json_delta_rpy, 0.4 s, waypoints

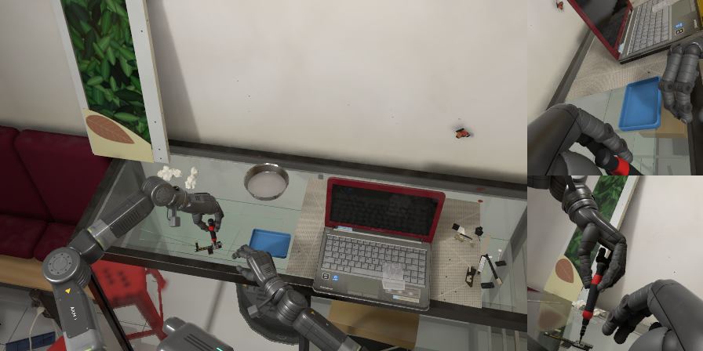R 501 56 51, 39 72 -57, 62 26 74, 20, tips 15 29 125, 24 64 126, 6 64 125, -10 40 66, -21 39 60. L 569 153 109, 0 -9 -100, -51 86 -8, 7, tips 15 -35 124, 27 -58 126, 6 -55 124, -10 -43 56, -22 -42 51. Camera -336 -265 1422, 64 18 -75, 21 -98 -5

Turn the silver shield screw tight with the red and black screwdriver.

{"right": {"position": {"x": 0.3, "y": -0.1, "z": -0.1}, "rotation": {"roll": 0.1, "pitch": 0.0, "yaw": 0.0}, "grip": 0.20, "thumb": {"thumb_x": 0.1, "thumb_y": 0.0, "thumb_z": 0.0}, "index": {"index_x": 0.0, "index_y": -0.1, "index_z": 0.0}, "middle": {"middle_x": 0.8, "middle_y": -0.2, "middle_z": -0.3}, "ring": {"ring_x": -0.1, "ring_y": 0.0, "ring_z": 0.6}, "little": {"little_x": 0.7, "little_y": -0.4, "little_z": 0.1}}, "left": {"position": {"x": 0.8, "y": -1.9, "z": -4.3}, "rotation": {"roll": 0.2, "pitch": 0.0, "yaw": -31.4}, "grip": 0.00, "thumb": {"thumb_x": 6.8, "thumb_y": -19.0, "thumb_z": -6.3}, "index": {"index_x": -6.6, "index_y": 16.8, "index_z": -6.7}, "middle": {"middle_x": -0.1, "middle_y": 3.0, "middle_z": -1.3}, "ring": {"ring_x": 0.0, "ring_y": 0.1, "ring_z": 0.0}, "little": {"little_x": 0.4, "little_y": 0.0, "little_z": 0.0}}}
